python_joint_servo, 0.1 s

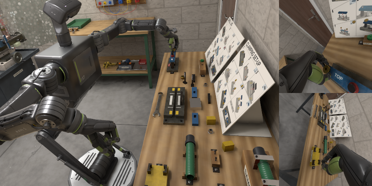R joints 75 86 -54 95 109 -74 -65, 455 -450 200, 35 -20 -92, 40 91 -4, 0, tips 14 37 123, 19 48 125, 6 44 68, -10 41 60, -22 40 55. L joints 91 88 -89 96 55 -81 74, 424 601 98, 0 0 -100, -45 -89 0, 24, tips 15 -27 124, 24 -66 125, 6 -68 125, -10 -40 66, -21 -39 60. Torso joints 385. Base. Camera 748 -837 703, -34 77 -54, 94 33 -12
right.servo_j([1.311, 1.499, -0.941, 1.658, 1.908, -1.299, -1.130])
right.gripper.move(0.000)
right.move_thumb(0.014, 0.037, 0.123)
right.move_index(0.019, 0.048, 0.125)
right.move_middle(0.006, 0.044, 0.068)
right.move_ring(-0.010, 0.041, 0.060)
right.move_little(-0.022, 0.040, 0.055)
left.servo_j([1.596, 1.541, -1.558, 1.680, 0.963, -1.410, 1.286])
left.gripper.move(0.024)
left.move_thumb(0.015, -0.027, 0.124)
left.move_index(0.024, -0.066, 0.125)
left.move_middle(0.006, -0.068, 0.125)
left.move_ring(-0.010, -0.040, 0.066)
left.move_little(-0.021, -0.039, 0.060)
torso.move(0.385)
base.move(0.000, 0.000, 0.000)

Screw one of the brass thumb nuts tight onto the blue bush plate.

right.servo_j([1.311, 1.498, -0.941, 1.656, 1.908, -1.300, -1.130])
right.move_thumb(0.015, 0.040, 0.122)
right.move_index(0.018, 0.050, 0.125)
right.move_ring(-0.010, 0.042, 0.061)
right.move_little(-0.021, 0.040, 0.055)
left.servo_j([1.573, 1.639, -1.534, 1.661, 1.146, -1.125, 0.775])
left.gripper.move(0.007)
left.move_thumb(0.017, -0.047, 0.117)
left.move_index(0.023, -0.057, 0.122)
left.move_middle(0.006, -0.057, 0.121)
left.move_ring(-0.010, -0.040, 0.063)
left.move_little(-0.021, -0.039, 0.057)
